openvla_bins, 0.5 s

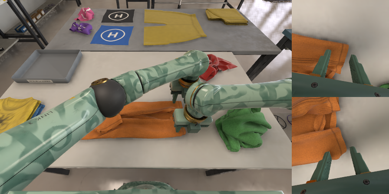R 149 125 492, 0 58 81, 100 0 0, 41. L 154 15 571, 0 60 80, 100 -1 0, 41. Base. Head 0 54. Camera 515, 0 -59 -81

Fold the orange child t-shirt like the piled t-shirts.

128 137 142 128 128 128 94 128 137 142 128 128 128 94 128 128 128 128 128
